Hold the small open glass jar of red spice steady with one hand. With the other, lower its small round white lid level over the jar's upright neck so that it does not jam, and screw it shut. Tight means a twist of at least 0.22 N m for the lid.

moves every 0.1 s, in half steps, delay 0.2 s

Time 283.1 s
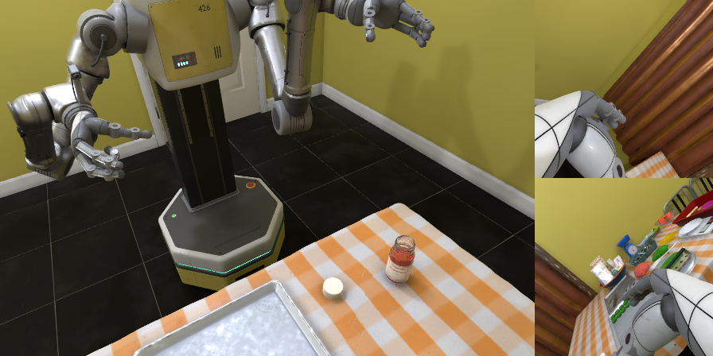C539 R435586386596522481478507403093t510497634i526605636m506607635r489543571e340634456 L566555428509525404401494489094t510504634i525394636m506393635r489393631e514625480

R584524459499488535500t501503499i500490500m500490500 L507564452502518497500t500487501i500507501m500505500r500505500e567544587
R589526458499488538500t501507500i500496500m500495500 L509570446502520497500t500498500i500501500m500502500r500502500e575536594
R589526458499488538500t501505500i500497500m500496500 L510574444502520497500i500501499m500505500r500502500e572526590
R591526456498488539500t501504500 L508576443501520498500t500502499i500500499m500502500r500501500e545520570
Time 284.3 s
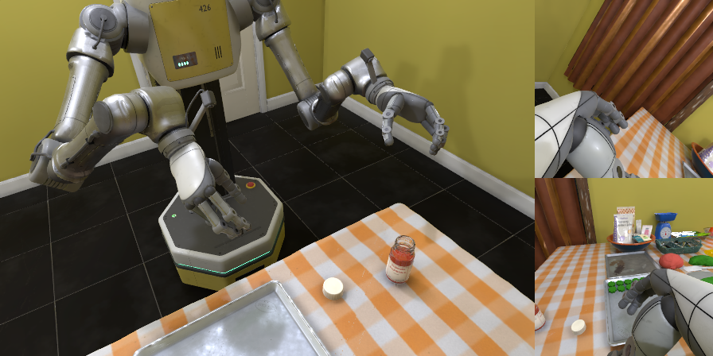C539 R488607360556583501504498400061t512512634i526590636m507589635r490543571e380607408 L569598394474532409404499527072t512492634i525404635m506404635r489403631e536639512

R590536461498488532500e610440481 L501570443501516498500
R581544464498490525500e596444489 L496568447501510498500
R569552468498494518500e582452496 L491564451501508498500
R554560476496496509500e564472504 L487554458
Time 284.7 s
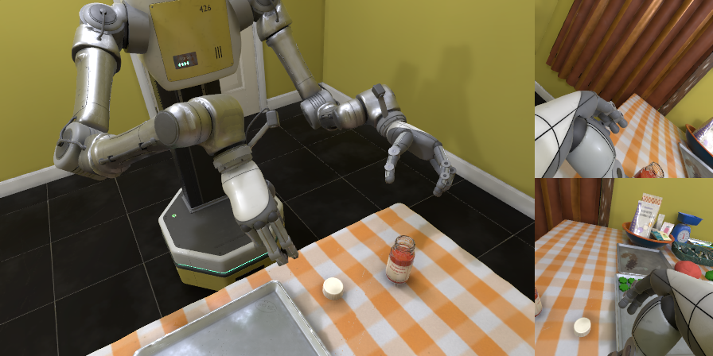C539 R506615351533594505513500401063t512511634i526590636m507590635r489543571e403596402 L570614382464533413408499538075t511495634i525403636m506403635r489403631e538637511

R543560482e549488508 L486544467e486494477
R529548488498500499500e536494507 L485532476e490496482
R519532493e526494505 L491520485
R509516497e515494503 L495508492
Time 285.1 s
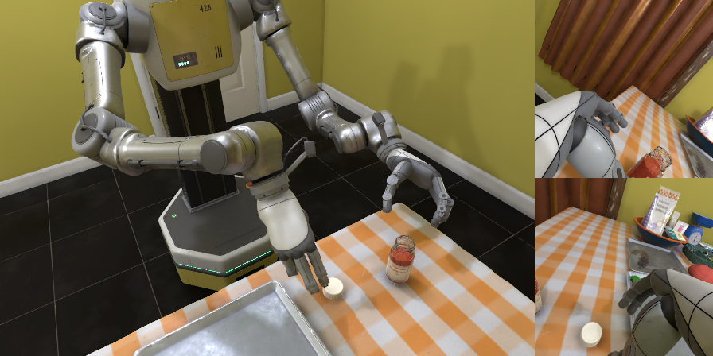C539 R516628346526596504516500401063t512511634i526590636m507590635r489543571e416588402 L567625373461534414409500541075t511495634i525403636m506403635r489403631e536636507

hold
hold
hold
hold
hold
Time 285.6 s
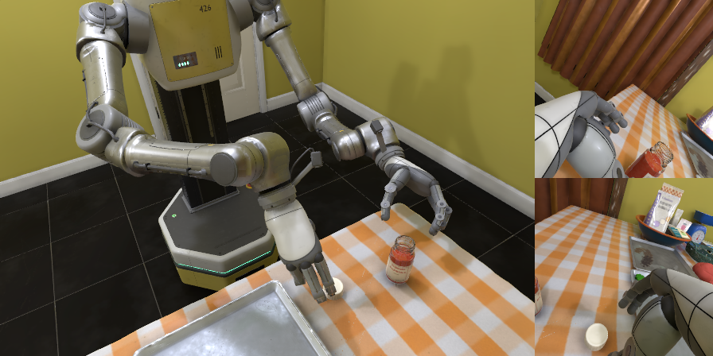C539 R518631345527596504516500401063t512511634i526590636m507590635r489543571e419587403 L567627372462534414409500541075t511495634i525403636m506403635r489403631e535636506

hold
R498496503 L498496503
hold
L498496503
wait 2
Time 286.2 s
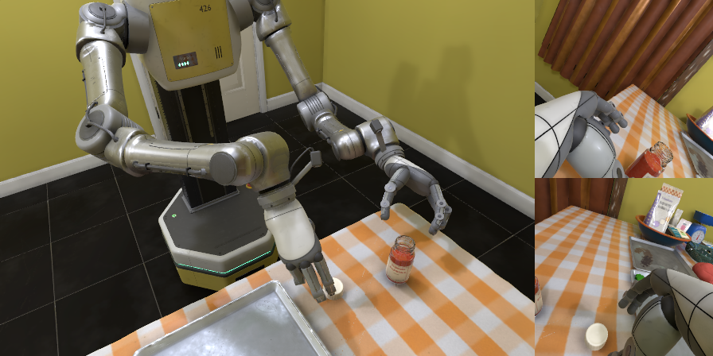C539 R518631345527596504516500401063t512511634i526590636m507590635r489543571e419587403 L567627372462534414409500541075t511495634i525403636m506403635r489403631e535636506

R505502503t500502500i500498500m500498500 L494502494t500499500i500501500m500502500r500502500
R511510505t501505500i500495500m500495500 L489506483t501496500i500504500m500505500r500505500
R522520507500502500500m500495500 L485514469501500498500m500505500r500505500e499486473
R529528507t501504500i500495500m500495500 L480520458t501495500i500505500m500505500r500505500e496480466
R526532505t500504500i500498500m500498500 L479522455i500504500m500505500r500505500
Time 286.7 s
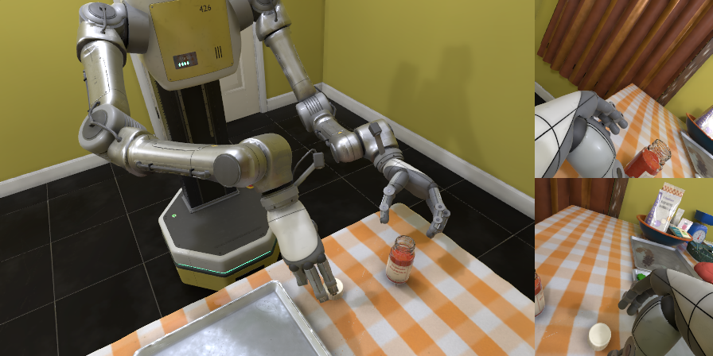C539 R520632346527596504516500401056t513514634i526587636m507587635r489543571e420587403 L565628369462534414409500541070t512492634i524406636m506407635r489406631e534636504

R518534505t501516498i499492499m500492498r500500498e527494510 L478518457t501496500i500504500m500505500r500505500
R507532504t500501500i500499500m500499500r501500500 L479516462t501496500i500504500m500504500r500504500
R501524503r500500501 L481512466t501496500i500505500
R498516503r500500501 L486508474t500497500i500502500
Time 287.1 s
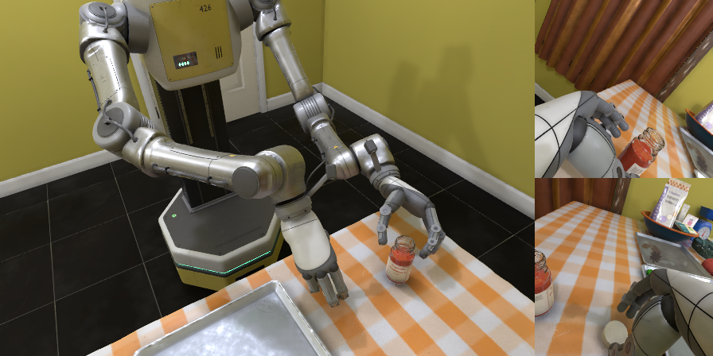C539 R525640346527596504515500401039t514525633i525580635m507580634r489543570e426588405 L561633360462534414409500541060t512488634i524411636m506413635r489412631e531633497

R497510501t500501500i500498500m500498500 L491502485t501487498i500507499m500505499r500506500
Rt501505500i500494500m500495500 L496500495t500498500i500503500m500503500r500503500
R498500503m500495500 Lt500498500i500505500m500505500r500505500
Rt501504500i500494500m500495500 Lt500498501i500504501m500504501r500505500
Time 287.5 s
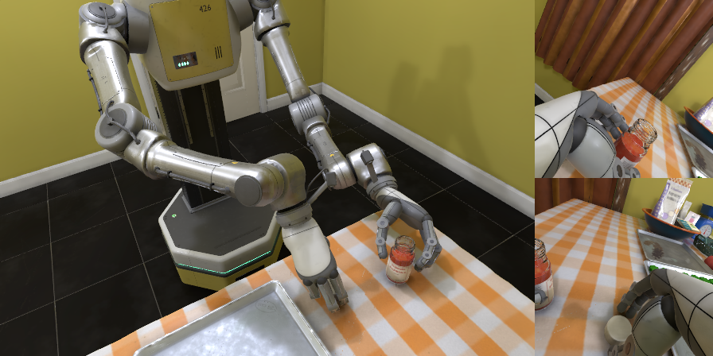C539 R525643346527596504515500401045t514520634i526581636m507581635r489543571e427588406 L559635355462534414409500541045t514479633i524417635m506417635r489417631e527631492

Rt501504500i500494500m500495500 Li500505500m500505500r500505500
Rt500500501i500497500m500495500 L499498502t501496500i500506500m500505500r500505500
Rt500499500i500500499m500495500 Lt500501500i500502500m500502500r500505500
Rt501508499i499495499m500497499 Lt501484497i500509498m500504499r500505500
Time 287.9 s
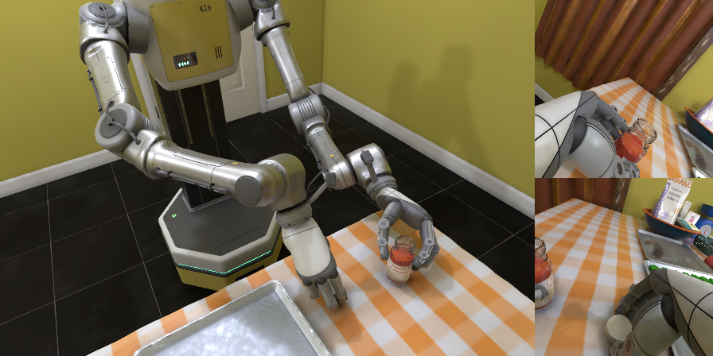C539 R525644347527596504515500401035t514524634i526575636m507575635r489543571e427589406 L559635355462534414409500541040t514478634i524422636m506422636r489422631e527630491

R499498502t502525493i499488497m500492496r500500497 Lt503467490i499517495m500508497r500503500
Rt503533490i498484496m499488495 Lt505457484i498522493m500511496r500506498
R499496502t503531490i498484495r500500497 Lt504459484i498522493r500507498
R499488502t503530490i498482495m500487495r500500497 L499494502t505459484i497524492m500513496
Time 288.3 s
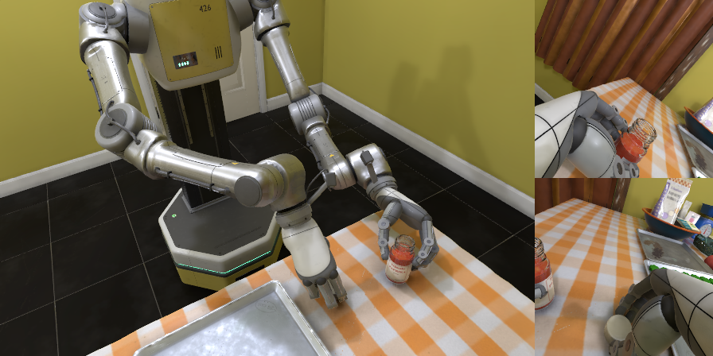C539 R525644346527596504515500401031t514526634i526574635m507572635r489543570e427589406 L559635355462534414409500541036t514476634i525424635m506423635r489425632e527630491

R499474502t503529490r500500497 L498490503497500501500t504459484
R498452503t503529490i497482495r500500497 L493486507494502501500t504459484
R498432503t503529491r500501497 L486484515494502501500t504459484
R499414504500498500500t503529491r500501497 L475482524496502502500t504459484
